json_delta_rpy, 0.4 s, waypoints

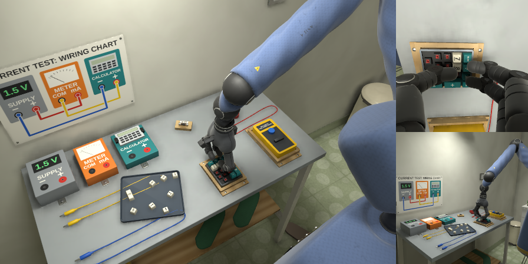R 548 70 45, 6 1 -100, 100 8 6, 14, tips 0 -19 159, 15 18 160, -15 17 160. Camera -62 420 954, 62 -28 -74, -40 -92 1

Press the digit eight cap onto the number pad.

{"arm": {"position": {"x": 9.6, "y": 4.6, "z": -8.6}, "rotation": {"roll": 0.2, "pitch": -2.9, "yaw": 0.0}, "index": {"index_x": 0.0, "index_y": 0.1, "index_z": -0.1}, "middle": {"middle_x": 0.0, "middle_y": -0.3, "middle_z": 0.0}}}
